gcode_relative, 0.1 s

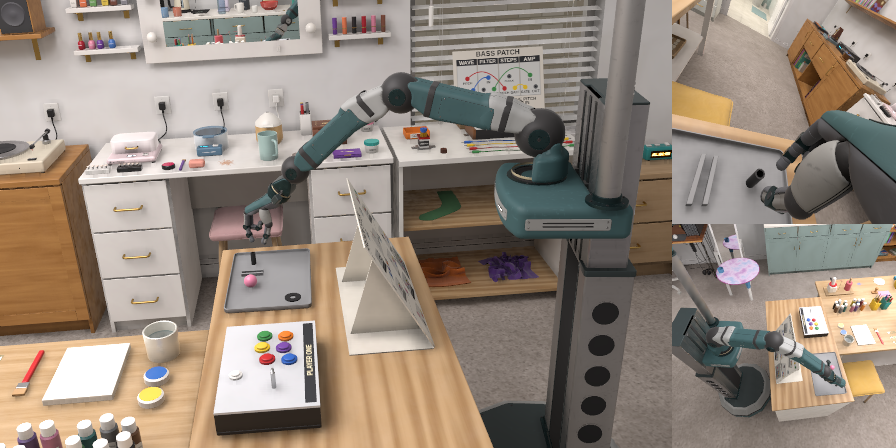R 786 -116 80, 5 13 -99, 93 -36 0, 13, tips 15 27 124, 15 67 125, 6 43 75. Base. Camera 365 1611 899, 11 -91 -41, -99 -9 -5

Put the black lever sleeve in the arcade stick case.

G91 G1 X2.5 Y0.6 Z-5.6 A0.0 B0.0 C0.0 S12.7
